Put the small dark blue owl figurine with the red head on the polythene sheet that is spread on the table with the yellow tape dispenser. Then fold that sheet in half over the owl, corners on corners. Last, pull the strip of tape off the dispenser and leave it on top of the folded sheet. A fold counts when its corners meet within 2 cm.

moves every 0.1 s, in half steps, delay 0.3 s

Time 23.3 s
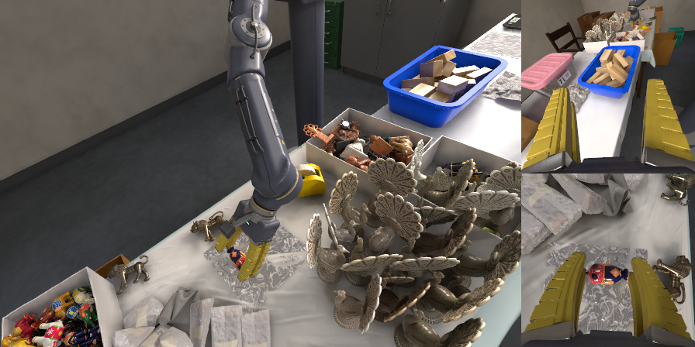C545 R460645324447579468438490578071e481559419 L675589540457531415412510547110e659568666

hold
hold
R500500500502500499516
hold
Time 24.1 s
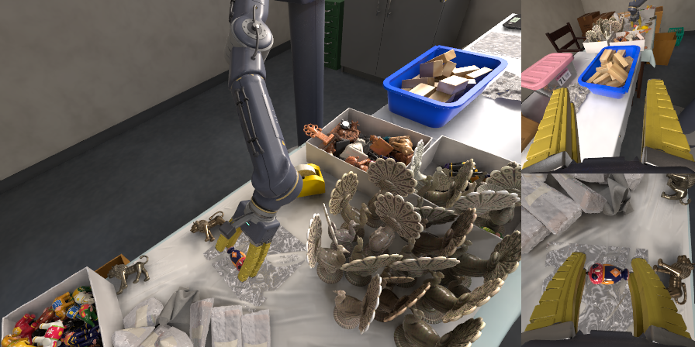C545 R460645324447578468438490578071e481559419 L675589540457531415412510547110e659568666

hold
R505492501
R510482506500500500497
R522472513500498500500
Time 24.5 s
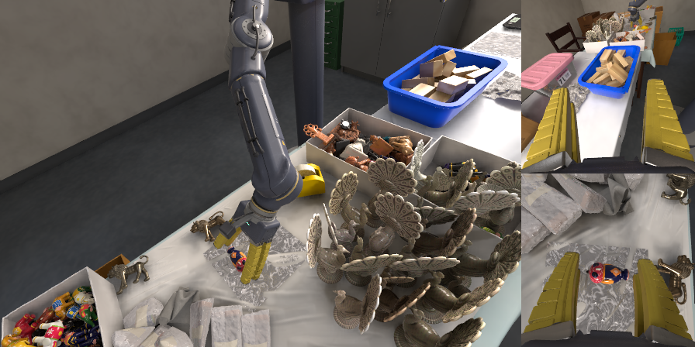C545 R460645324447578468438490578088e481559419 L675589540457531415412510547110e659568666

R534464522499492498500
R542466531498486497500
R548478539498478492500
R558492547498470489478e428456512
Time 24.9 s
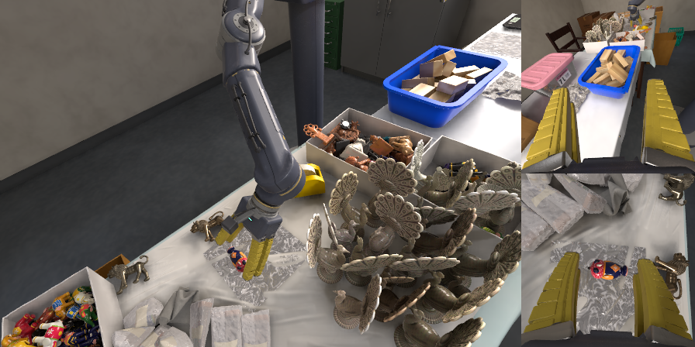C545 R462641325447578467438491578088e475554418 L675589540457531415413510547110e659568666

R565498555497466488500
R566502561498466489465
R563508563500470493500
R556516560502476496482
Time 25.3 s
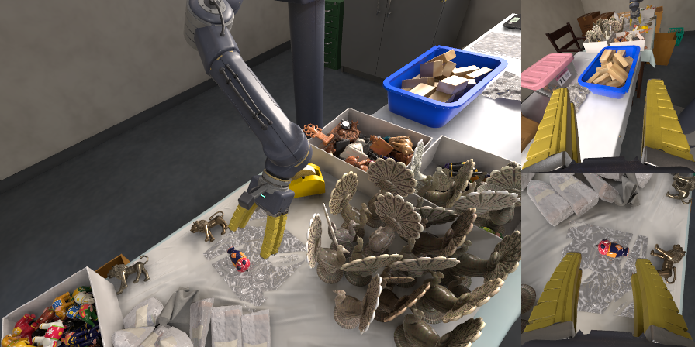C545 R473636333457579457426495567079e459542419 L675589540457531415413510547110e659568666

R542528547503482498500
R526536531503490498500
R511530514502496499500
R505518504
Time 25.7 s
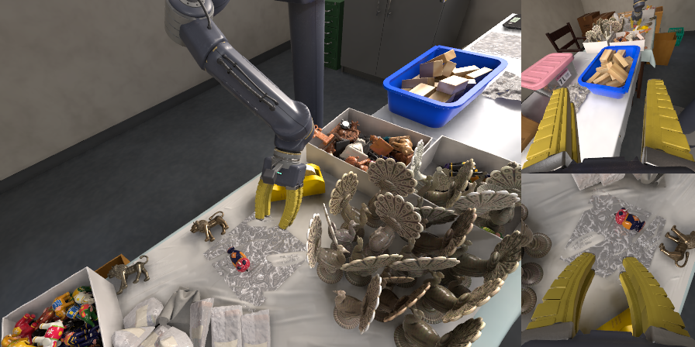C545 R486638347471581449413500549039e450539422 L675589540457531415412510547110e659568666

hold
R500502500
hold
hold
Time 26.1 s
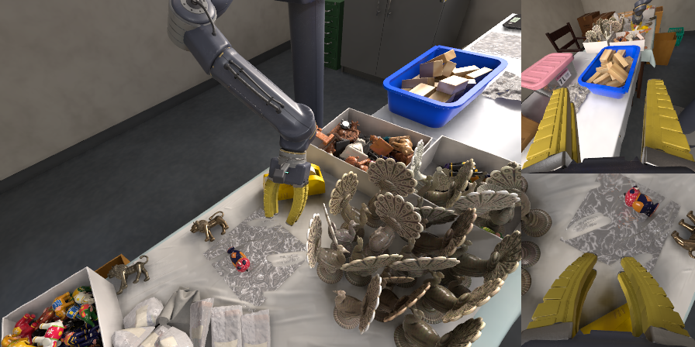C545 R490644351474582449411500545037e451542422 L675589540457531415413510547110e659568666

R499504498
R499508498
R499514498
R495518496
R490514492
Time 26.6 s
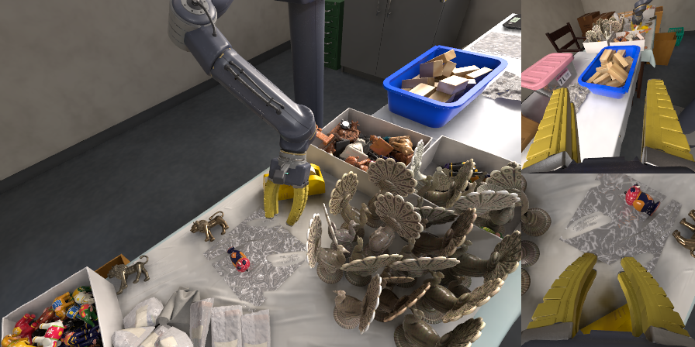C545 R490644351474582449411500545037e451542422 L675589540457531415412510547110e659568666

R487504489
R483500487500500500497
R485500486e499494498
R485500486
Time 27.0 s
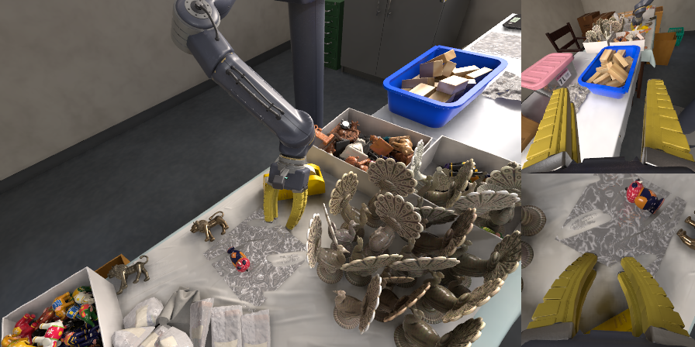C545 R489647350474582449411500545037e452544422 L675589540457531415412510547110e659568666

R488500488
R491502493
R494502494
hold
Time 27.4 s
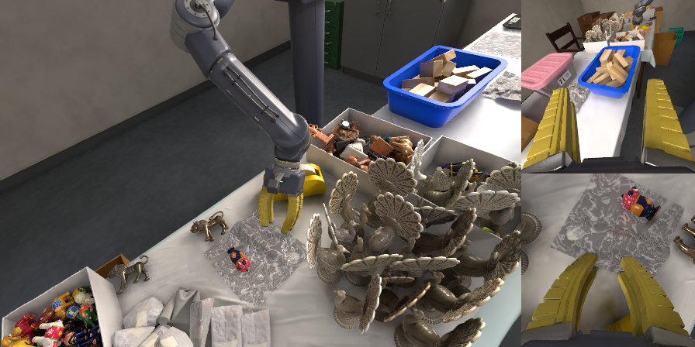C545 R486647347474582449411500545037e452544422 L675589540457531415412510547110e659568666

hold
hold
hold
R497500499500502500500
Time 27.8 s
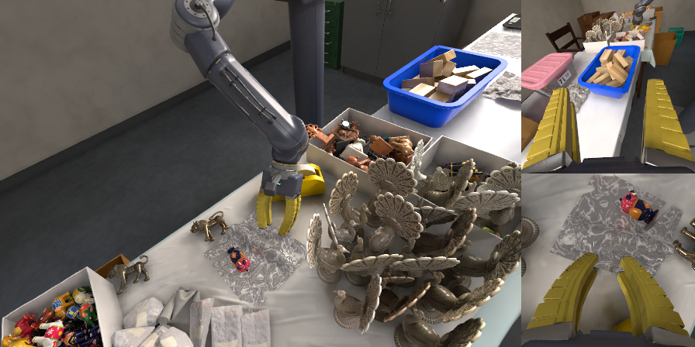C545 R484647346474582449411500545035e452544422 L675589540457531415412510547110e659568666

R496500498500508500500
R495502499500514500500
R496500498500520500500
R494500497500524500500
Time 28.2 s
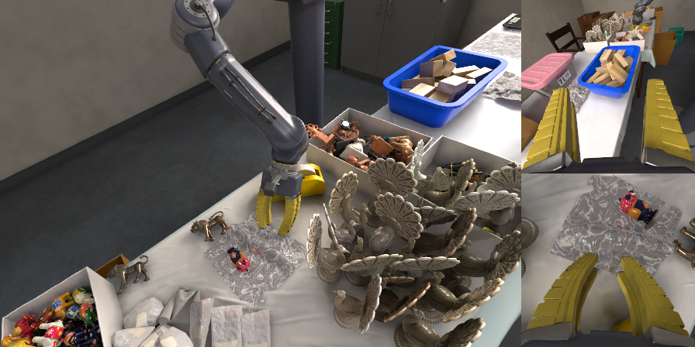C545 R484647346474582449411500546035e452544422 L675589540457531415412510547110e659568666

R494502497500524500500
R494502497498518501500
R496500498498512501500
hold
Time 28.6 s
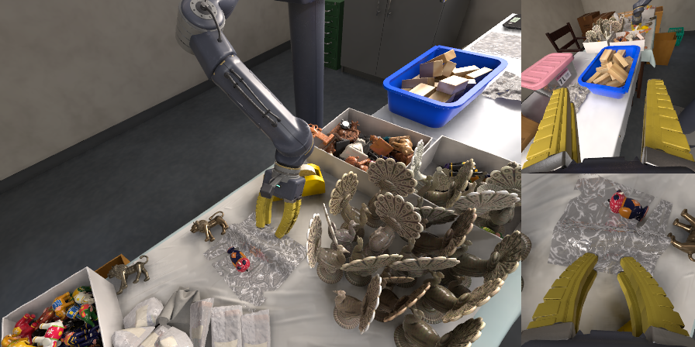C545 R483647345466582454419500559035e455545421 L675589540457531415412510547110e659568666

hold
hold
hold
R502502499500498500500
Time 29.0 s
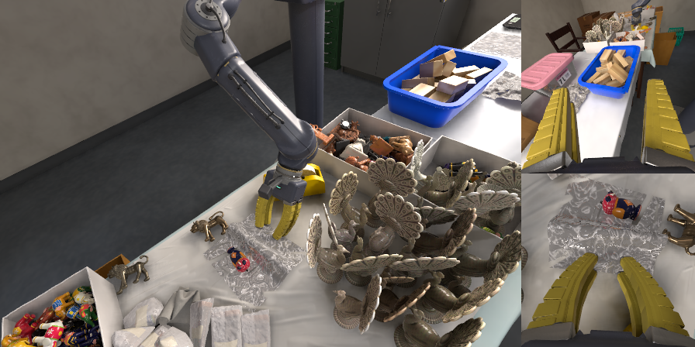C545 R482647345463582456424500565035e458546420 L675589540457531415413510547110e659568666

R503502498500494500500
R508502498500488500500
R511502496500484500500
R515502494502480499500
R515502494502480499500
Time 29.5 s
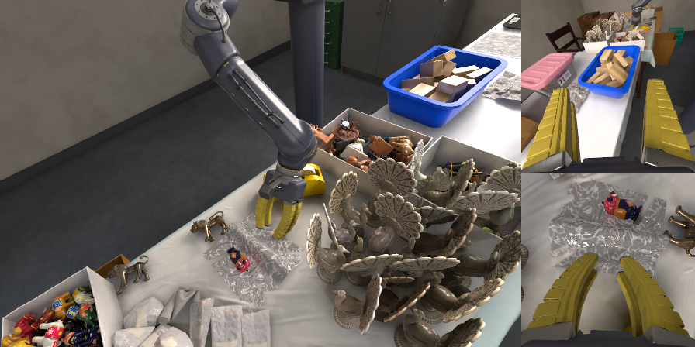C545 R482647344464582455422500563035e457546420 L675589540457531415413510547110e659568666

R513502495500482500500
R514502496500482500500
R511502498500486500500
R506502499500492500500
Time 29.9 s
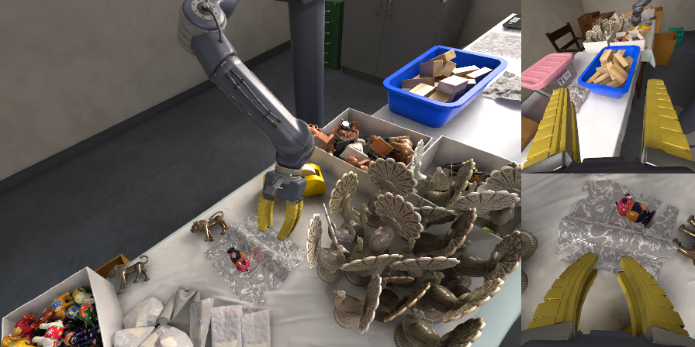C545 R485647343470582451415500552035e456545421 L675589540457531415412510547110e659568666

R504502500
hold
hold
R502496499500500500503
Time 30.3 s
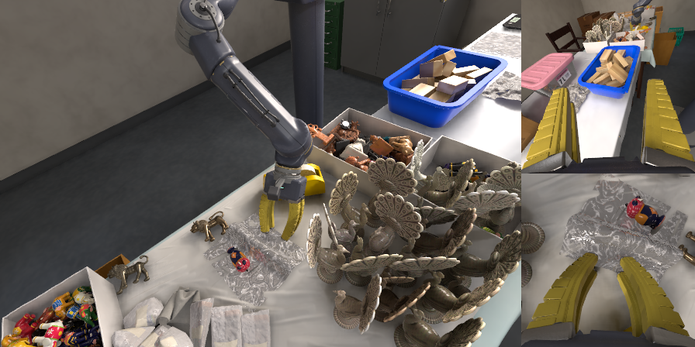C545 R486647342474582449411500545035e454545421 L675589540457531415412510547110e659568666

R501490497500504500519
R494484494500512500500
R489484493500520500538
R486492492500524500500
R486498492500524500537e524500490
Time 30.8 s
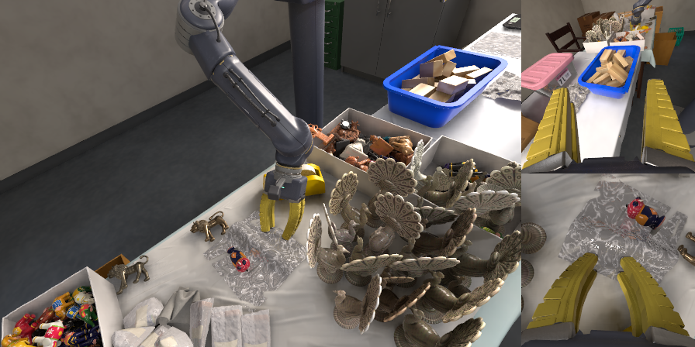C545 R486646342474582449411500546035e454545421 L675589540457531415412510547110e659568666

R485504490500524500500
R485506490500524500513
R488514495500520500500
R496518498500512500500
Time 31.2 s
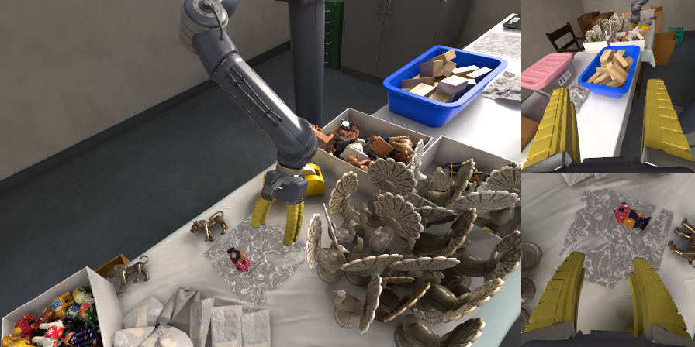C545 R484644341466582454420500560082e458544420 L675589540457531415413510547110e659568666

R498514501
R500510500500502500500
R500504500
hold
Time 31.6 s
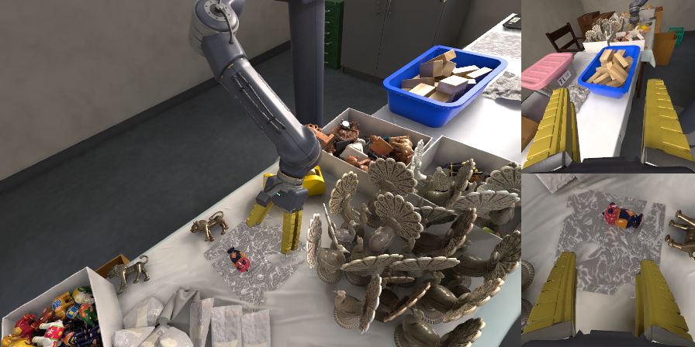C545 R481647339460582459429500570096e463547419 L675589540457531415412510547110e659568666

hold
R500504500498500501496
hold
R500502500500500500500
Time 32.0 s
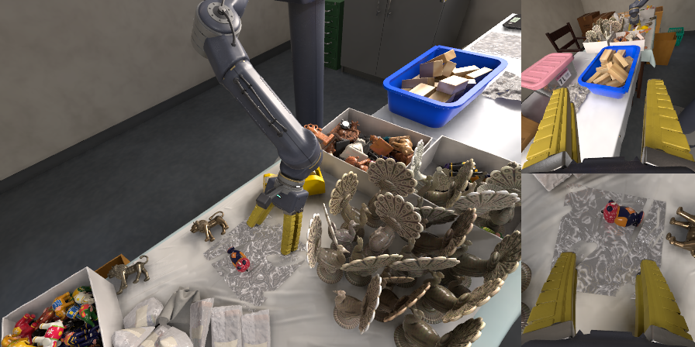C545 R481648339459582460430500571096e464548419 L675589540457531415413510547110e659568666

hold
hold
R500504500
R501504502500500500493
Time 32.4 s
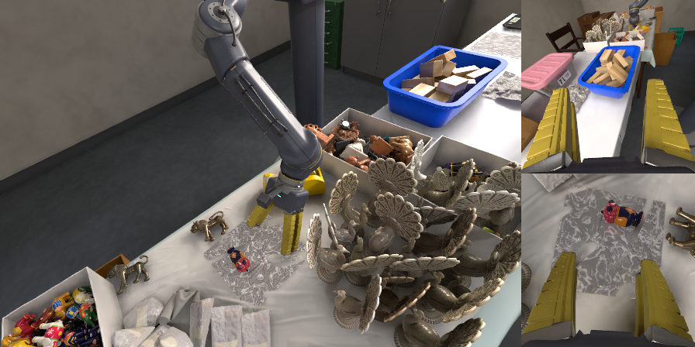C545 R481648339459582460430500571096e464548419 L675589540457531415412510547110e659568666

hold
R501504502500500500491
hold
R501504502500500500492
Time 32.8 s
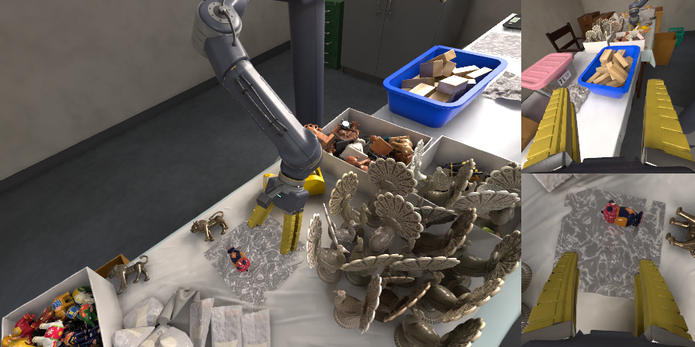C545 R481648339459582460430500571088e464548419 L675589540457531415412510547110e659568666

R502504503
R502504503500500500493
R504504502
R504504502500498500493
